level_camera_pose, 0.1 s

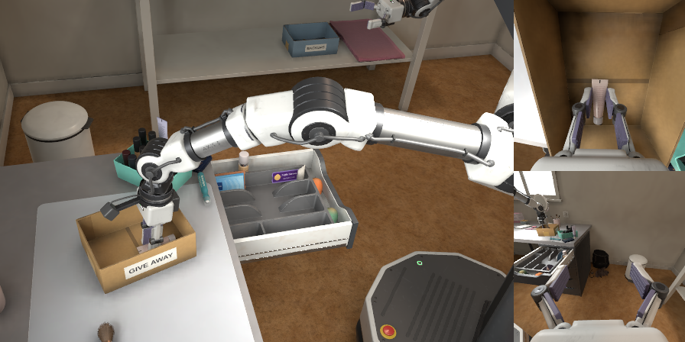R 344 684 1510, -93 7 -37, -37 -7 93, 96. L -179 857 736, -13 99 -7, -49 0 87, 23. Camera 1004, 3 66 75, 100 -5 0
R586671628407507463463493593096 L455714434487599493451500587023

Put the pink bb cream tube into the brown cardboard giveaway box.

L455714434487599492451501587037
